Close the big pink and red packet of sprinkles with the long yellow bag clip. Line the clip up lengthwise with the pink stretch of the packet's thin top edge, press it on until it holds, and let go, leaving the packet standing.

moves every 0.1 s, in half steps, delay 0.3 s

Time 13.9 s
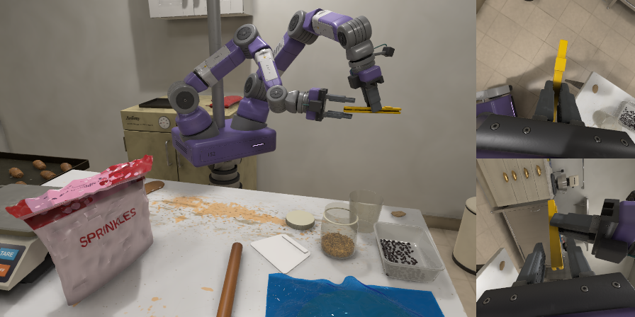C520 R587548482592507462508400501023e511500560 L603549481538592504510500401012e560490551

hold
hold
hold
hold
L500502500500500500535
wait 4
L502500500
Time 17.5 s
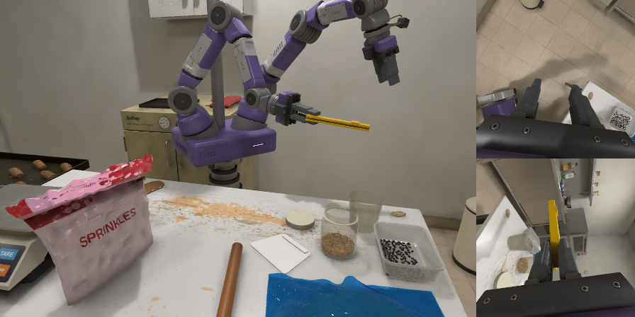C520 R552553469564515424511401490016e489480543 L615530489538592504510500401047e562489554

R404514466505538505500e498498512
R404512468505540505500
R406512468503540505500
R406512468504538503500
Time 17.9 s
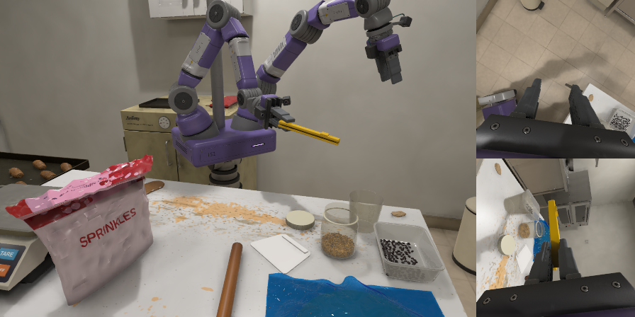C520 R529556461537520409510402483016e488479546 L616530489538592504510500401047e562489554

R404512468506538503500
R404512470505538505500
R405512472505538505500e513508496
R405512472505538505500e515510492
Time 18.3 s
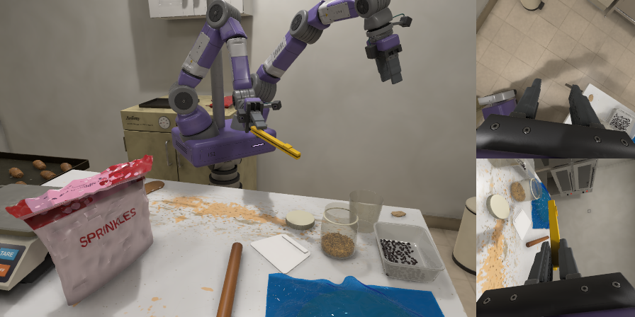C520 R511558455513523404507403478016e488479545 L616530489538592504510500401047e562489554

R405512472505538505500e513510484
R405512474503538505500e512512476
R407514474503538505500e513514472
R411518473505538505500e518518466
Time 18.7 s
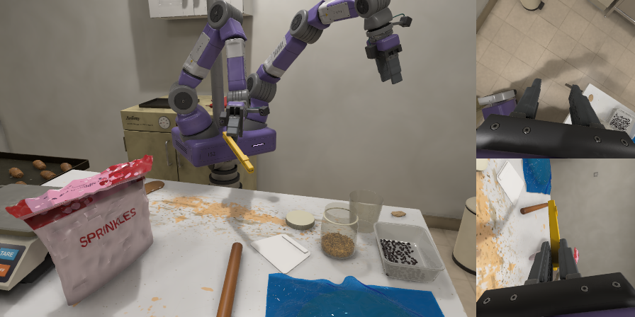C520 R490561449485527405504404472016e490481543 L616530490538592504510500401047e562489554

R422526471506534503500
R442544468504528503500
R463560467502524502500
R478572464502522502500
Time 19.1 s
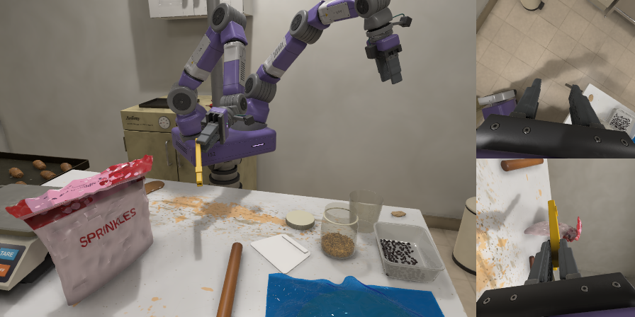C520 R471565444459529414498405468016e494485535 L616530490538592504510500401047e562489554

R484576463504520503500
R484578463504518503500 L500500500
R486574465502516500500
R489564470502514500500
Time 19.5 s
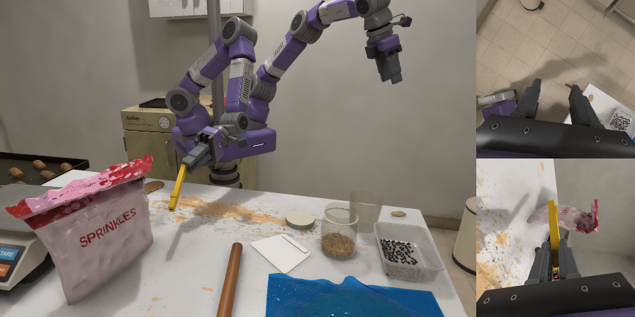C520 R465580436444529423495406468016e503499522 L616530489538592504510500401047e562489554

R493546479502510500500
R496522489
hold
R500498500500500500500
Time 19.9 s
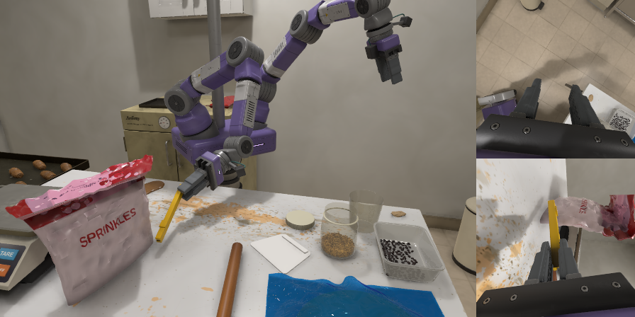C520 R462593429436530430492406467016e506512510 L616530489538592504510500401047e562489554

hold
hold
R490500500
R478500500
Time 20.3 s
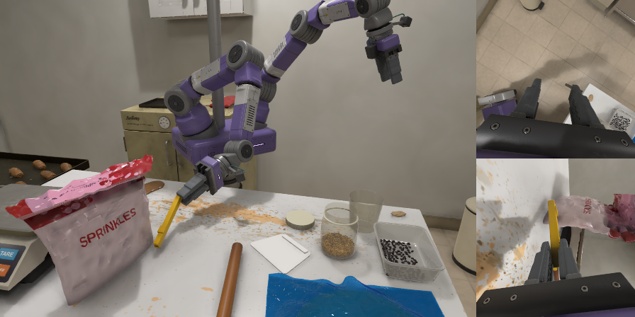C520 R462594429435530430492406467016e506513510 L616530489538592504510500401047e562489554

R469500501
R467500505e502502500
R468500511
R469500515
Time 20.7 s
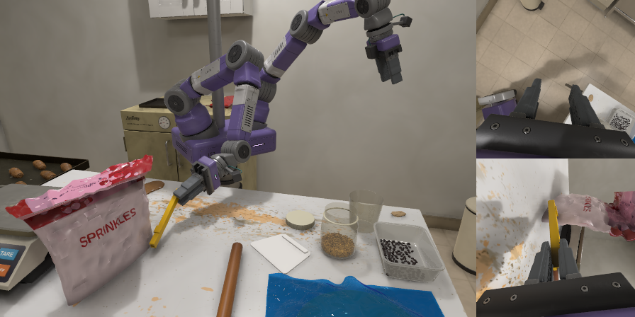C520 R458594429436530430492406467016e506513509 L616530489538592504510500401047e562489554

R471500515
R476500512
R485500508
hold
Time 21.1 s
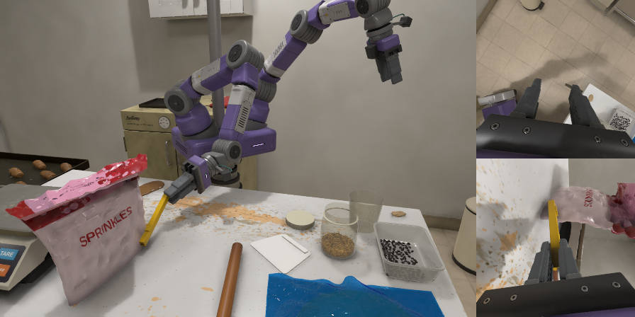C520 R452594432436530429492406467016e506513510 L616530489538592504510500401047e562489554

hold
hold
R516492501
R535482500
R551474500
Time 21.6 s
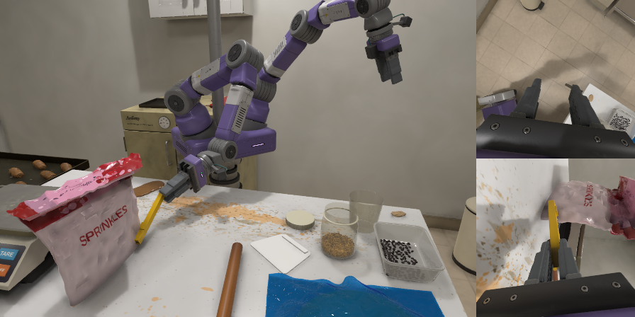C520 R450594433436530430492406467016e506513509 L616530489538592504510500401047e562489554

R558470495
R556468479496504501500
R547466461493508503500
R537468437489510504500
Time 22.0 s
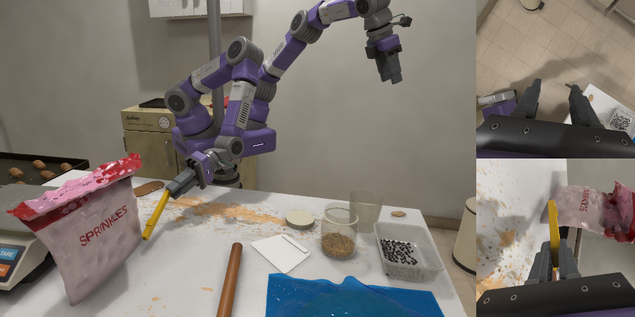C520 R458590433436530430492406467016e506508513 L616530490538592504510500401047e562489554

R528468419485512506500
R523470411485514508500
R521470410485514508500
R519468410483514505500
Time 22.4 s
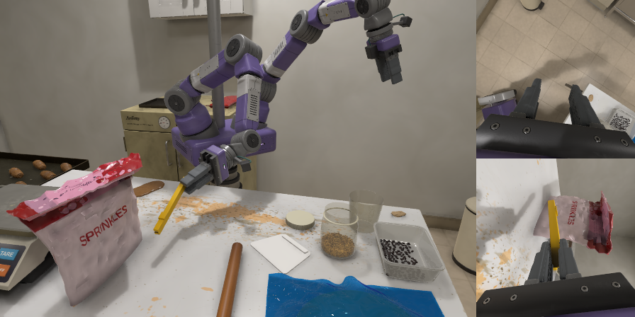C520 R467583422430525433492404473016e504512508 L616530490538592504510500401047e562489554

R517466412483512505500
R501464419485512506500
R486462429485510506500
R468458438485510506500
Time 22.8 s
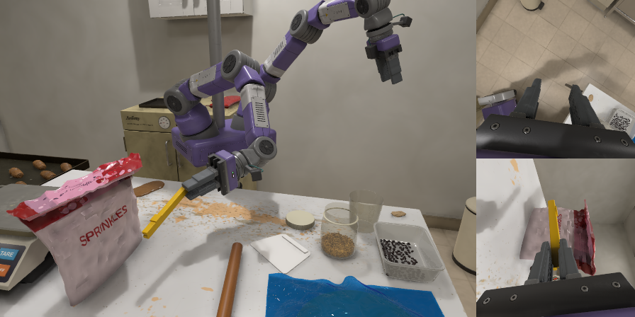C520 R471576403422514439495401485016e500525495 L616530489538592504510500401047e562489554

R457458444487510506500
R457462454491508505500
R469472466493504505500
R485484483495502503500
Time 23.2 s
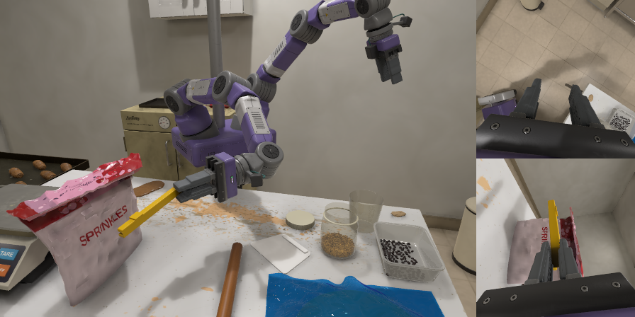C520 R465567387416503446498400497016e492538485 L616530489538592504510500401047e562489554

R495496493
R500498498
hold
hold
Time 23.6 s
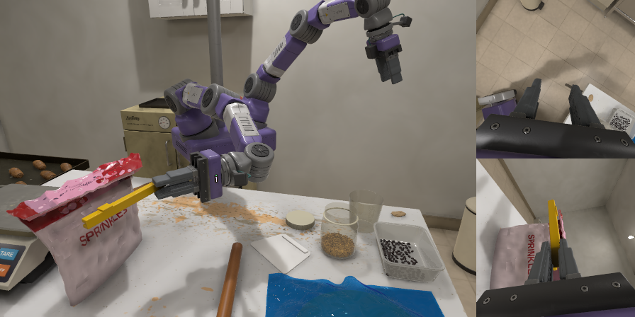C520 R461563383414500448500400500016e487543481 L616530489538592504510500401047e562489554

R500500500
R490498496
R476492488
R461488481
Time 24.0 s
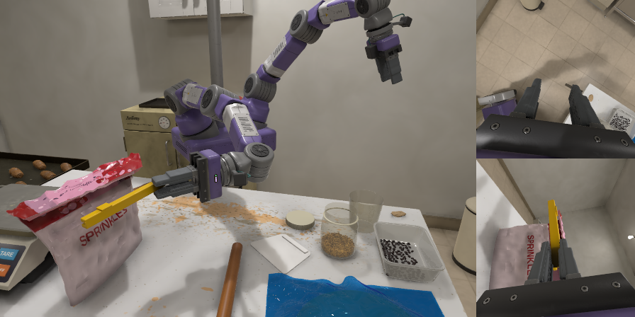C520 R461563383414500448500400500016e487543481 L616530489538592504510500401047e562489554

R451484478
R449484477
R450486484
R461492493e494484497
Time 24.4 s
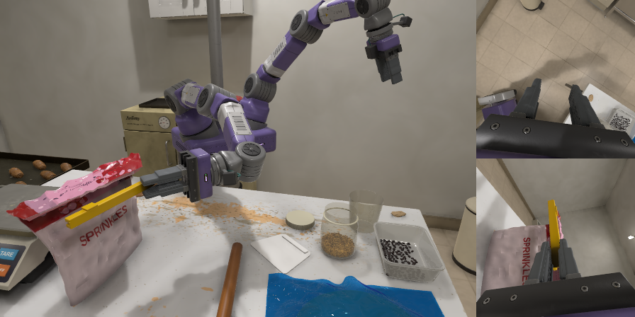C520 R453561379414500448500400500016e483541479 L616530489538592504510500401047e562489554

R473496504e506480503
R487498506e510486504
R493498503e506492503
hold
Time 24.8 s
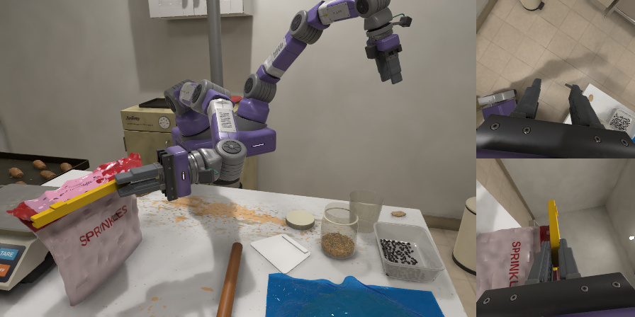C520 R445559378414500448500400500016e481538479 L616530490538592504510500401047e562490554

hold
hold
R495500503498502500500
R493498507
R491500507
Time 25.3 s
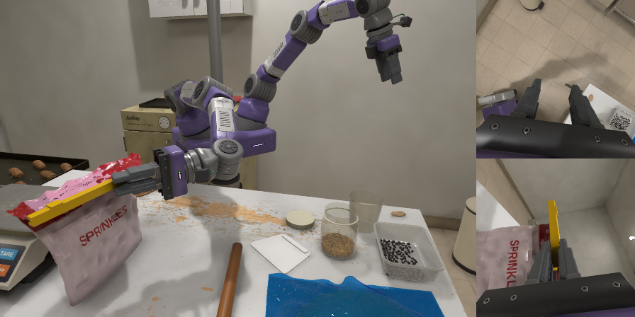C520 R444558378414500448500400500016e481537479 L616530489538592504510500401047e562489554

hold
R496502501
R498502502
R498502502
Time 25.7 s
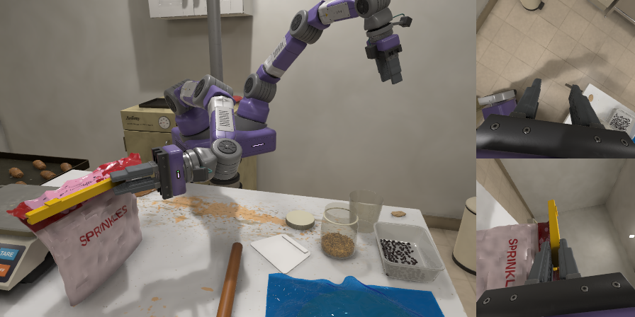C520 R442558379414500449500400500016e482535479 L616530490538592504510500401047e562489554

hold
R498500502
R498498502
R498496502
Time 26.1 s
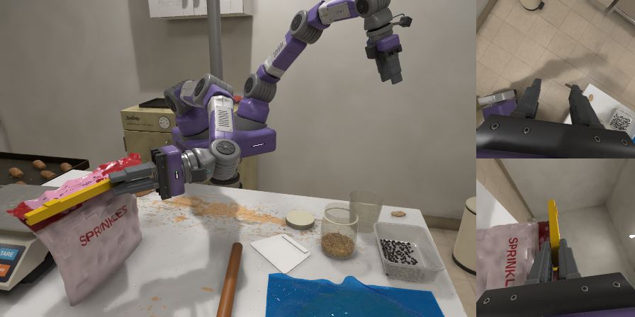C520 R442559379414500449500400500016e482535480 L616530489538592504510500401047e562489554

R495496503
hold
R498500502
R498502502
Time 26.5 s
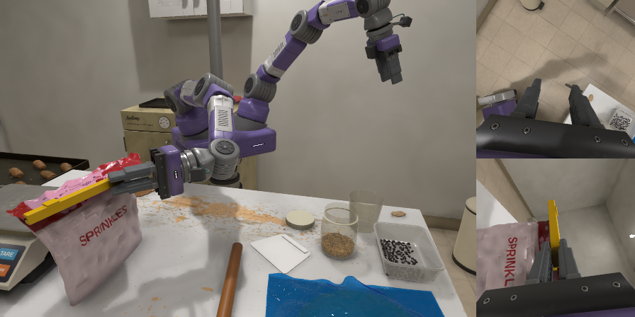C520 R441559380414500449500400500016e482534480 L616530489538592504510500401047e562489554

hold
hold
hold
R502502498
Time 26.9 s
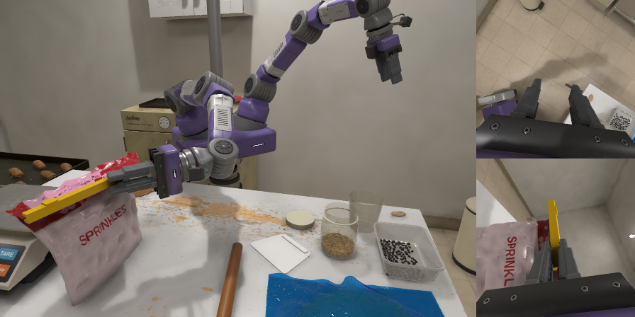C520 R441559380414500449500400500016e482533480 L616530489538592504510500401047e562489554

R505500497
R507500495
R507500495
hold
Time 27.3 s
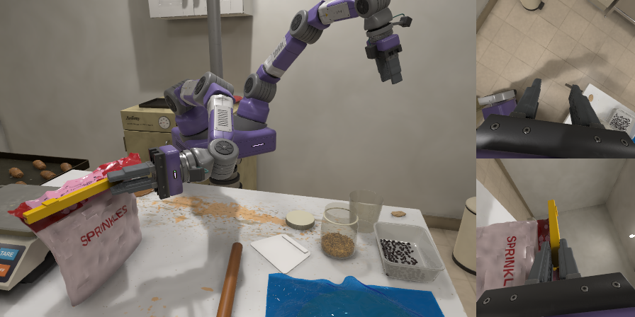C520 R441559380414500449500400500016e482534480 L616530489538592504510500401047e562489554

hold
hold
R504500499
R507500497
R509500497
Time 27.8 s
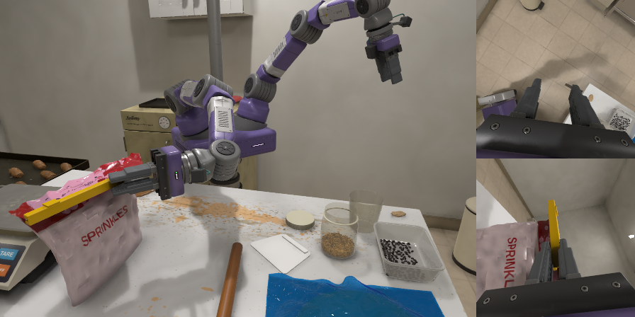C520 R442559379414500449500400500016e482535479 L616530489538592504510500401047e562489554

R507500497
R505498497
hold
hold
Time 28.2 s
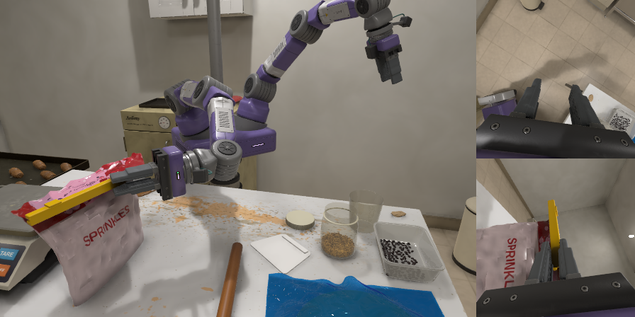C520 R443559379414500449500400500016e481537479 L616530489538592504510500401047e562489554

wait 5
R500496502
R497496504
R495496503
R495496503
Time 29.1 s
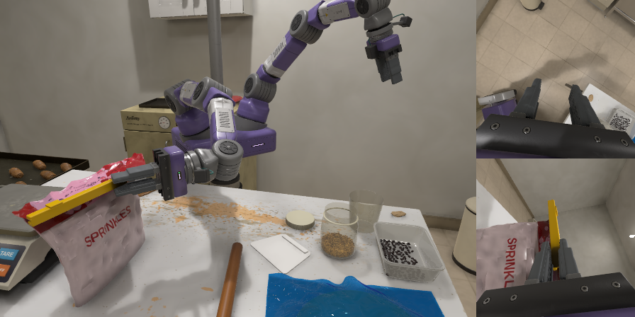C520 R443559378414500449500400500016e481537479 L616530489538592504510500401047e562489554

R495498503
R495498503
R495500503
hold
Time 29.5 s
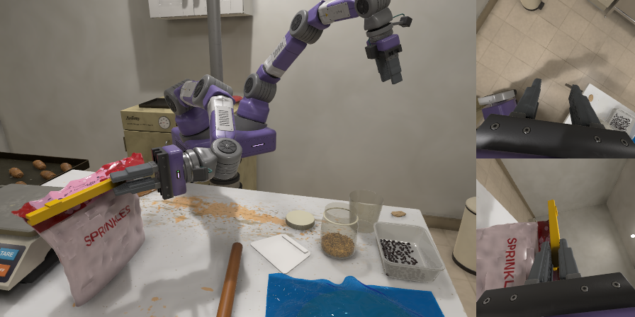C520 R442559379414501449499400501016e482535479 L616530489538592504510500401047e562489554

R497498504
R495496503
R495498503
R495498503
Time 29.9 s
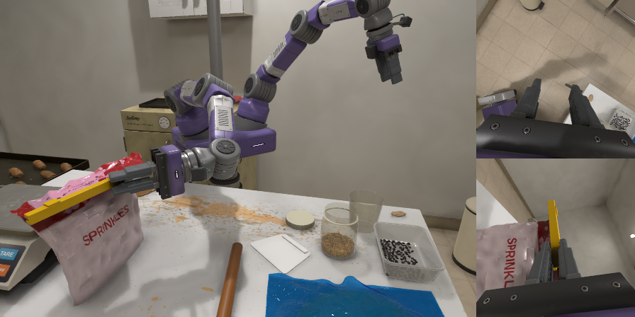C520 R442559379414500449499400501016e482534480 L616530489538592504510500401047e562489554

hold
R498500502
R498500502
hold
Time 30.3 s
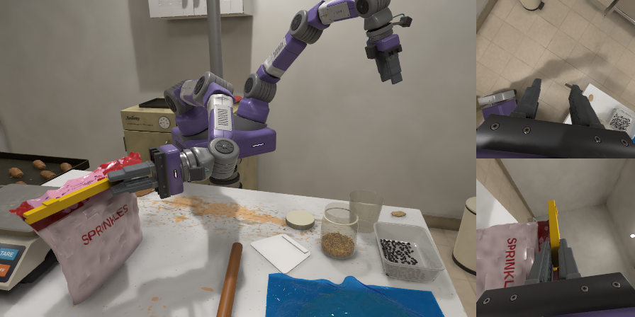C520 R441559380414500449499400501016e482533480 L616530489538592504510500401047e562489554

hold
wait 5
R500500498
R504500499
R507500497
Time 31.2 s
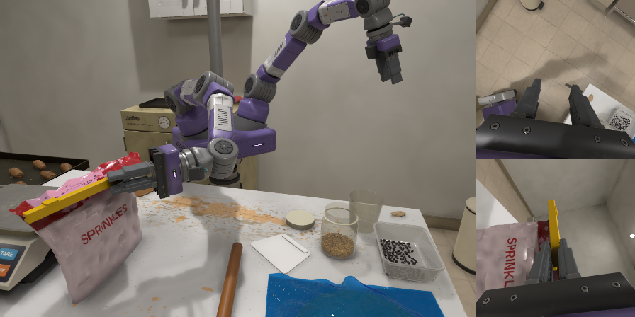C520 R441559380414500449500400501016e482533480 L616530489538592504510500401047e562489554

R507500497
hold
R502498498
hold
